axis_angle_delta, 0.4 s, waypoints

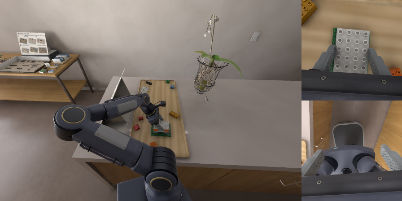R 366 -80 445, 0 0 -100, 0 -100 0, 110. L 156 469 72, 48 -18 -86, -31 -95 3, 63. Base. Head 76 44. Camera -11 78 679, 17 70 -69, 97 -24 0

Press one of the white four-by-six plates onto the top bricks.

right position: 0.1 0.3 0.0; rotation: -0.80 0.57 0.17 0.1
left position: 0.0 0.0 0.0; rotation: -0.25 0.97 0.01 1.2; gripper: 7.8
base: 0.0 0.0 0.0
